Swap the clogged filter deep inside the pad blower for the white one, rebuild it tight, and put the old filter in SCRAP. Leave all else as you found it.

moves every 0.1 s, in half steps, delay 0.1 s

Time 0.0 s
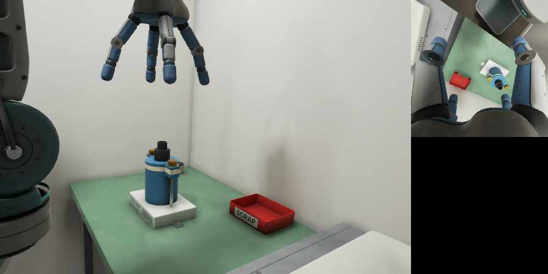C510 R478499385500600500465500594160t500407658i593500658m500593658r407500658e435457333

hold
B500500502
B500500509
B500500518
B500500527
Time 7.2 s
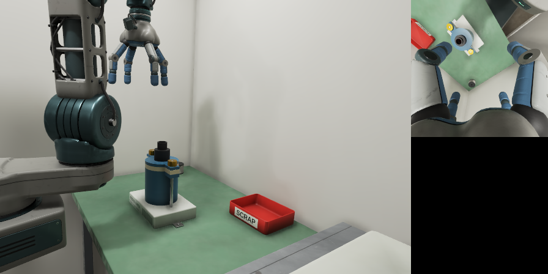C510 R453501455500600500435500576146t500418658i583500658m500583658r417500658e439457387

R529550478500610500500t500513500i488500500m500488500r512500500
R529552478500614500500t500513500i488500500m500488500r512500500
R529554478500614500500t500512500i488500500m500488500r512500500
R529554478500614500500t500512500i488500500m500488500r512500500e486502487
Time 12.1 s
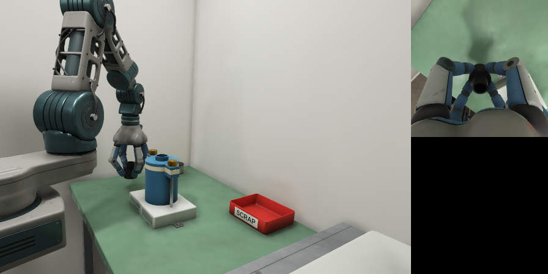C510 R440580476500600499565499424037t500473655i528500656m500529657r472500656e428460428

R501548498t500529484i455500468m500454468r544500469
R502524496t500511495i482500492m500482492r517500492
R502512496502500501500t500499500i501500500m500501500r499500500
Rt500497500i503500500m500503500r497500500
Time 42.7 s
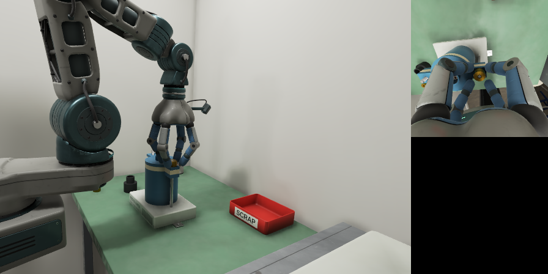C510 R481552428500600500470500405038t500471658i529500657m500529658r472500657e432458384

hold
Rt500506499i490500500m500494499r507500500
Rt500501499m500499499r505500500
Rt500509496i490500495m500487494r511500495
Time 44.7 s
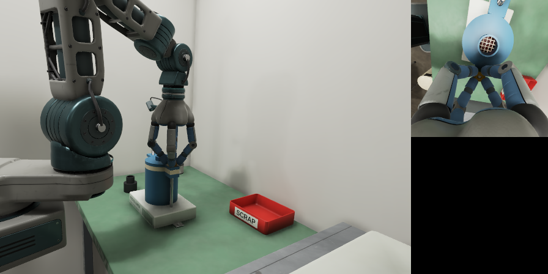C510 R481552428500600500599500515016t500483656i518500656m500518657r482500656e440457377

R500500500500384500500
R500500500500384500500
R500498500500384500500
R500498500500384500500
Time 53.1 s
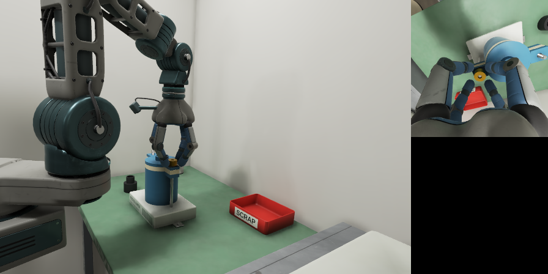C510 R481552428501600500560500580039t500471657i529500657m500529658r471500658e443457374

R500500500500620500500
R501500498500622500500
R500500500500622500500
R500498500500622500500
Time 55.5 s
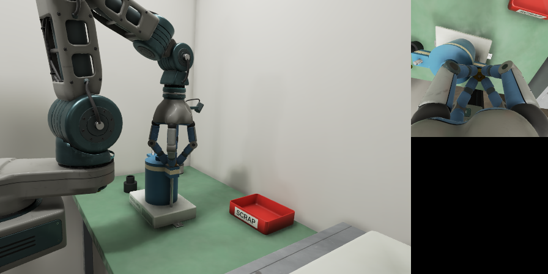C510 R481552428500600500512500401018t500481656i518500656m500518657r482500657e435458382

R500496500500382500500
R500496500502380501500
R500496500502378501500
R500496500500378500500
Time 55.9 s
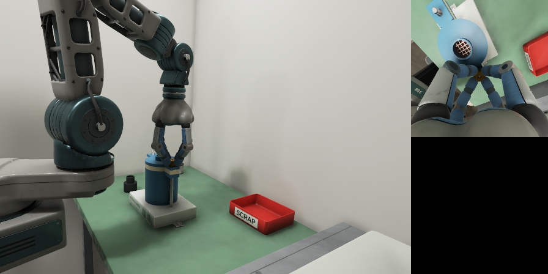C510 R481552428500600500576500435018t500481656i518500656m500518657r482500657e438457379

R499496502500378500500e518498484
R500496500500378500500
R500496500500378500500
R500496500500380500500
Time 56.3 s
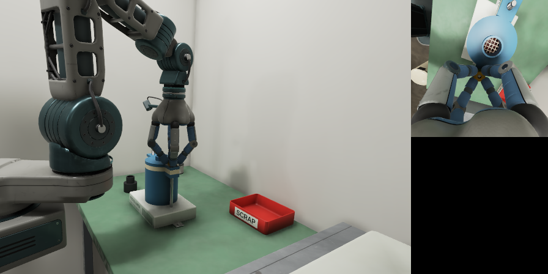C510 R481552428500600500596500529018t500481656i518500656m500518657r482500657e441457376

R500496500500380500500
R500496500500378500500
R500496500500378500500
R500496500500378500500
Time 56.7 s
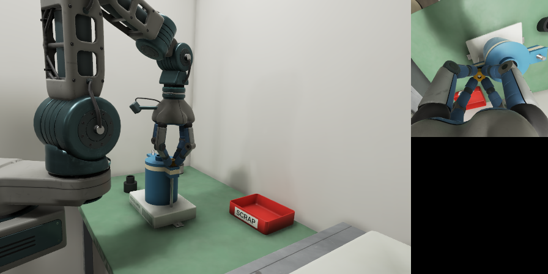C510 R481552428500600500538500592018t500481656i518500656m500518657r482500657e443457374

R500496500500378500500
R500496500500378500500
R500496500500378500500
R500496500500380500500
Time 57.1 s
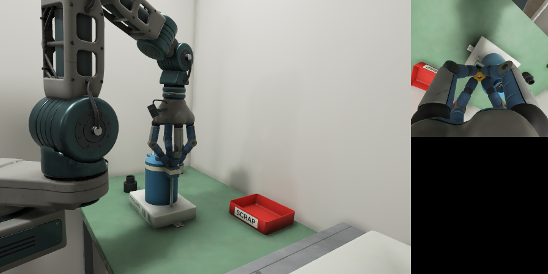C510 R481552428500600500463500593018t500481656i518500657m500518657r482500657e445457373

R500496500500380500500
R500496500501378498500
R500496500501378498500
R500496500500382500500t500507497i488500494m500488494r513500494
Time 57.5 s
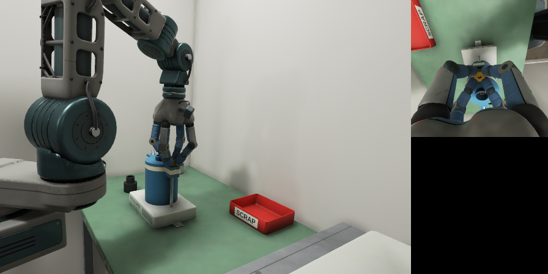C510 R481552428500600500402500519018t500481656i518500657m500518657r482500657e446457373

R500496500500402500500t500502499i496500498m500496498r504500498
R500496500500434500500t500499500i501500500m500501500r499500500
R500496500500486500500t500497500i503500500m500503500r497500500
R500498500500536500500t500495500i505500500m500505500r495500500
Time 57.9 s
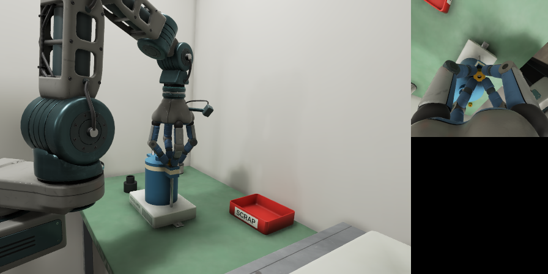C510 R481551428500600500408500460021t500480657i520500657m500520657r480500657e446457372

R500500500500582500500t500491500i509500500m500509500r491500500
R500500500500608500500t500493500
R500500500500620500500t500496500r495500500e501500498
R500500500500622500500t500499501
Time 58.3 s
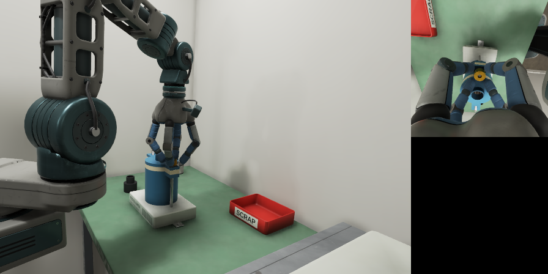C510 R481551428500600500402500521037t500472657i528500657m500528657r472500657e445457373

R501500498500622500500
R500500500500622500500
R499500502500622500500
R500500500499622502500
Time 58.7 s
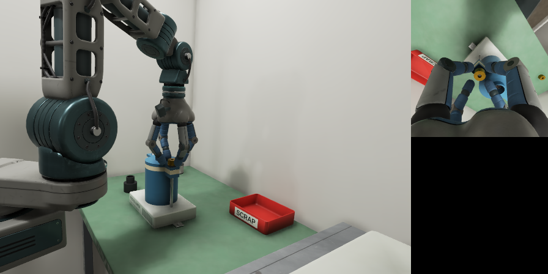C510 R481551428501600500455500589039t500471658i529500657m500529657r471500657e445457373

R500500500499620502500
R500500500500620500500
R498500499500622500500
R500500500500622500500
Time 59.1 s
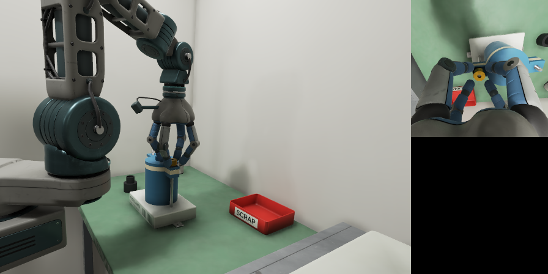C510 R481551428500600500540500592039t500471658i529500657m500529657r471500657e444457374

R500500500500622500500e497500503
R500500500500620500500
R501500498500620500500
R500500500500622500500
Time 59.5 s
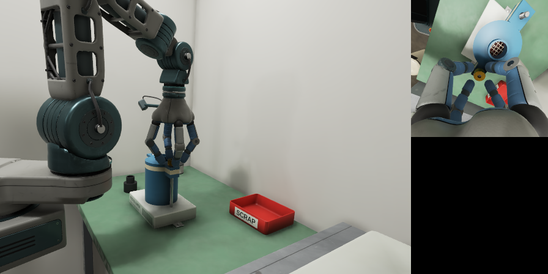C510 R481551428500600500596500527039t500471658i529500657m500529657r471500657e442457375

R499500502500622500500
R500498500500622500500
R500500500500622500500
R500500500500620500500t500506500i495500500m500495500r506500500e485502509
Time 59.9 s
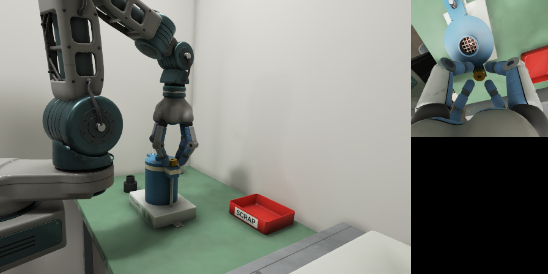C510 R481551428500600500581500442039t500471658i529500657m500529657r471500657e439457378

R500500500501620498500t500512500i489500500m500489500r512500500
R500500500500618500500m500489500
R499500502500598500500t500506500i496500500m500496500r505500500
R500500500500566500500t500500499i496500500m500498500r499500500
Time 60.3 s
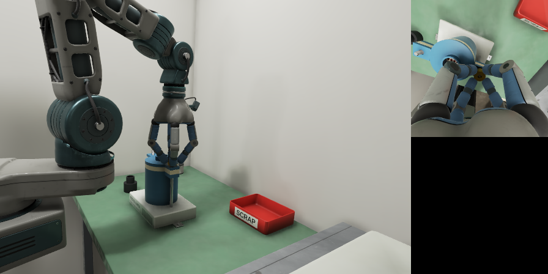C510 R481551428500600500510500400021t500481658i521500657m500521658r480500658e435458380

R501500498500512500500t500505498i494500498m500493497r507500497
R500500500498462499500t500510495i488500494m500486493r514500493
R500500500498418499500t500514494i483500491m500482491r520500490
R500498500500392500500m500483491e522498479
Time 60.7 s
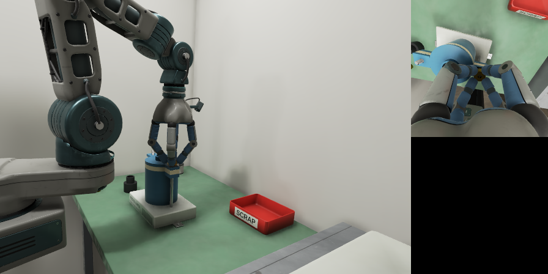C510 R481551428500600500504500400019t500482658i519500657m500520657r481500657e434458381

R500498500502380501500t500512494
R501498498502378501500
R500498500500380500500r517500491
R502498501500380500500
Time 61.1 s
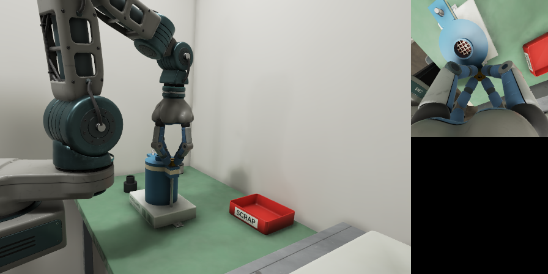C510 R481551428500600500583500444018t500482657i519500657m500519657r482500657e438457378

R502498501500378500500
R502498501500378500500
R502498501500378500500
R502498501500378500500
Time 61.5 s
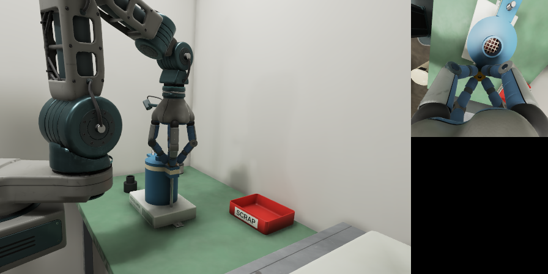C510 R481551428500600500596500529018t500482657i519500657m500519657r482500657e441457376

R502498501500378500500
R501498503500378500500
R501498503500378500500
R499498502500378500500
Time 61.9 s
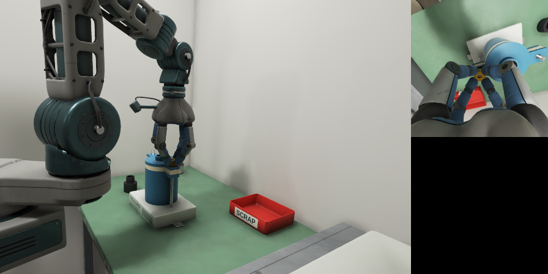C510 R481551428500600500538500592018t500482657i519500657m500519657r482500657e443457374

R499498502500380500500
R499498502502378501500
R499498502500378500500
R499498502500378500500
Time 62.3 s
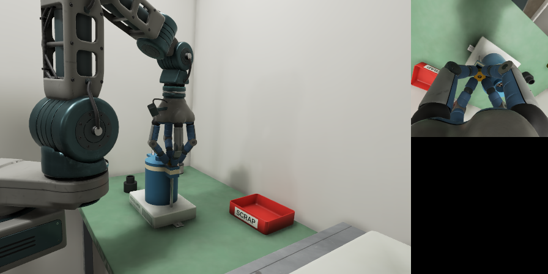C510 R481551428500600500463500593018t500482657i519500657m500519657r482500657e445457373

R499498502500378500500
R499498502500378500500
R500500500500378500500
R500500500500382500500
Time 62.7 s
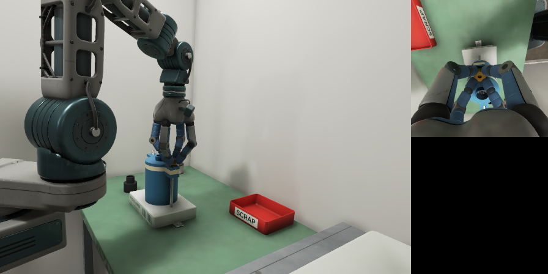C510 R481551428500600500402500519018t500482657i519500657m500519657r482500657e446457373

R498496499500404500500
R498494499500430500500
R500496500500462500500
R500498500
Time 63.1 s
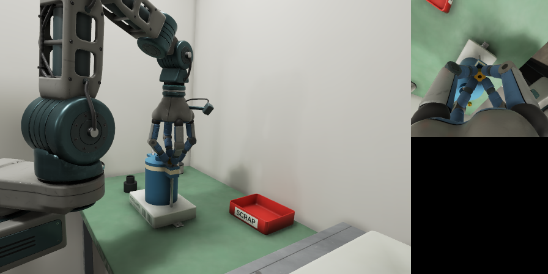C510 R481550428500600500410500457018t500482657i519500657m500519657r482500657e446457372

Rt500510495i487500493m499486493r515500493
R500500500500500500500t500508496i489500494m499489494r512500494
R500500500
hold
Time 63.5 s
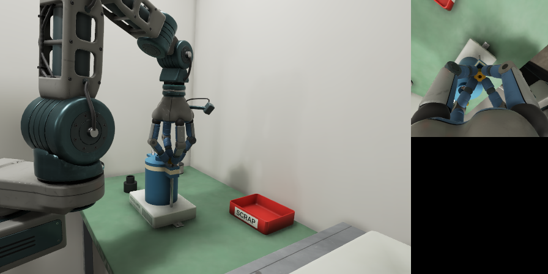C510 R481550428500600500411500455018t500482657i519500657m500519657r481500657e446457372

R500496500i489500495m499488495
R500488500
R498478506
R491472527500504500500
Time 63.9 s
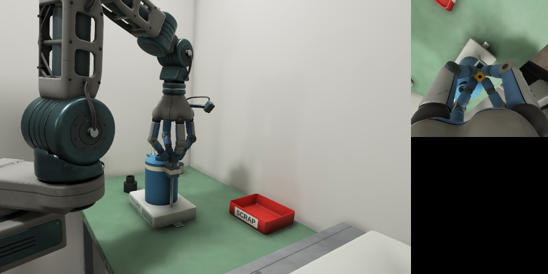C510 R481549428500600500411500455018t500482657i519500657m500519657r481500657e446457372

R483474554500508500500
R475482585500510500500
R466490605500512500500i488500494m499487494r513500494
R463498617500514500500t500510496i486500493m499486493r515500493
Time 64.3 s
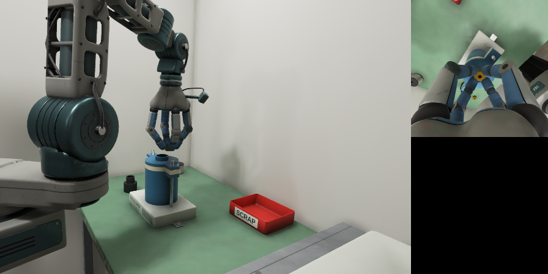C510 R477544441500600500408500460018t500482657i519500657m500519657r482500657e446457378

R462504619500514500500t500511495i485500492m499484492r517500492
R463514617502514501500i484500491m499483491r517500491e513518597
R464526615502514501500m499483491
R464540609503514499500i484500492m499483491
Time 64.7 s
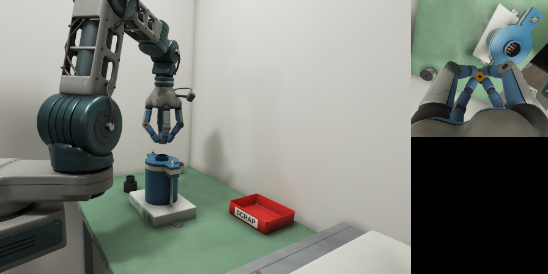C510 R469546466500600499405499470018t500482657i519500656m500519657r482500657e449460398

R466556605501512498500
R470574591500510500500
R477590579502510501500
R483604560503508499500
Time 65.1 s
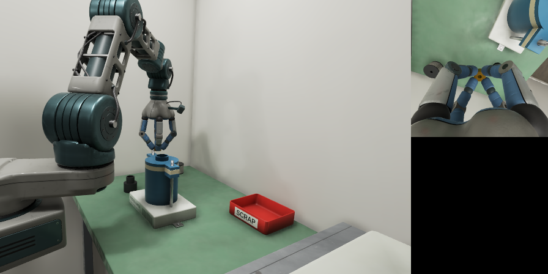C510 R462559487500600499402499478018t500482657i519500656m500519657r482500657e449466420

R486612542503504499500
R492612523503502499500
R498604510
R501576503t500512494m499483491
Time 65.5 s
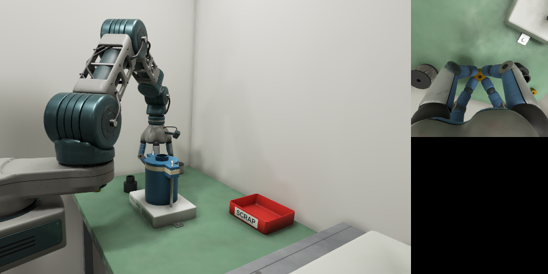C510 R459582495500600499402500482018t500482657i519500656m500519657r482500657e448476435

R503544499t500509496i488500494m499487494r513500493
R503520499t500503499i496500498m500496498r505500498
R501510498t500499500i501500500m500501500r499500500
Rt500497500i503500500m500503500r497500500
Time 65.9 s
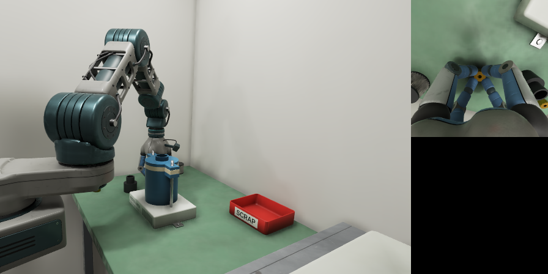C510 R459591496500600500402500482019t500482658i519500656m500520657r481500657e449481440

R501500498t500495500i505500500m500505500r495500500
Rt500489500i510500500m500510500r490500500
Rt500491500i507500501m500507500r492500500
Rt500495500
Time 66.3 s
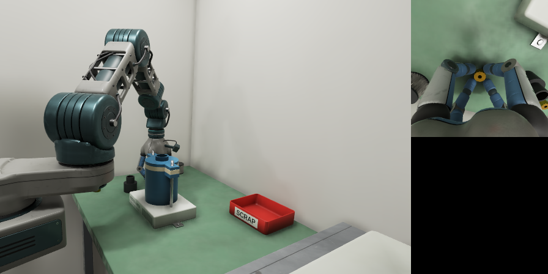C510 R459591496500600500402500482034t500474658i526500657m500527657r474500658e449481440

hold
hold
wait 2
R500488500t500488500i512500500m500512501r488500500
R500468500t500476500i524500500m500524501r476500500e500490480
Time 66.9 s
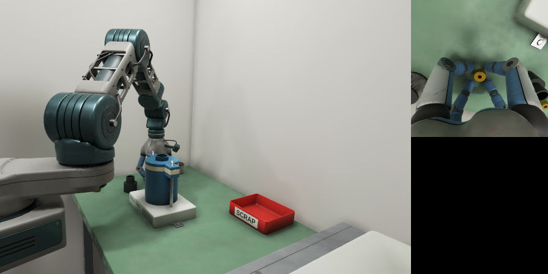C510 R459591496500600500402500482040t500471658i529500658m500529657r471500657e449481440

R499438497500502500500t500467500i534500500m500534500r466500500
R501412494t500474500i527500500
R504394486500502500500m500517499
R505386478500504500500t500495499
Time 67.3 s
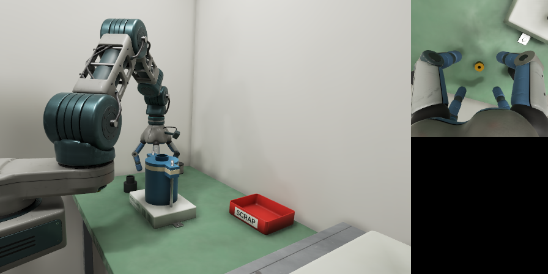C510 R459576495500600500402500483105t500437658i561500658m500561658r439500658e449476434

R509386463499508502500r497500500
R511394448497510501500
R518410427497514501500
R521426411497518501500
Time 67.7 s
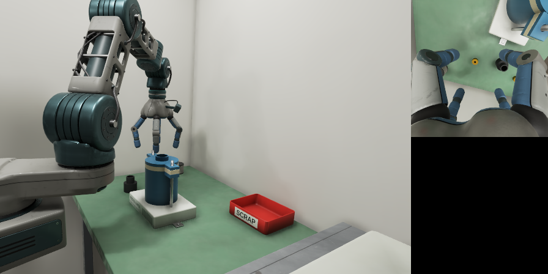C510 R461553486500600501401500489112t500435657i565500658m500565657r435500658e448466421

R525448395500520500500
R527468387498522499500
R528488384497522501500
R527504386497522501500
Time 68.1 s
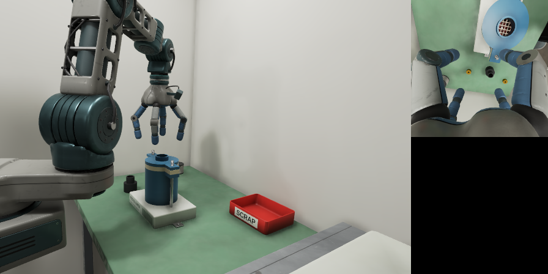C510 R467543464501600501400501504112t500435657i565500658m500565657r435500658e447459399

R526520394499522502500
R522532409499518502500
R514548441497512501500
R506562472
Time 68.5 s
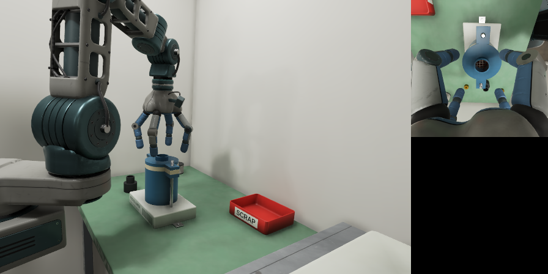C510 R472548443500600501402500518112t500435657i565500658m500565657r435500658e446457382

R501574494
R500578500
R500560500
R500538500t500507500i495500499m500494500r505500499
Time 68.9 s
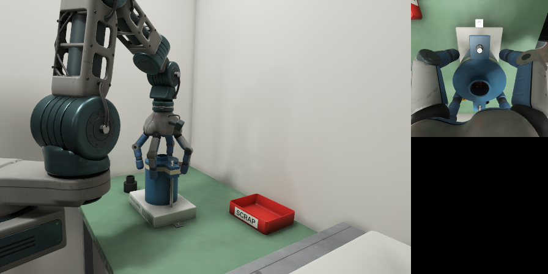C510 R472562441500600500402500519112t500435657i565500658m500565657r435500658e449458386

R500518500t500513500i489500499m500488500r511500499
R500510500t500513500i489500500m500488500r512500500
Rt500501500i499500500m500499500r501500500
Rt500503500i494500500m500494500r506500500
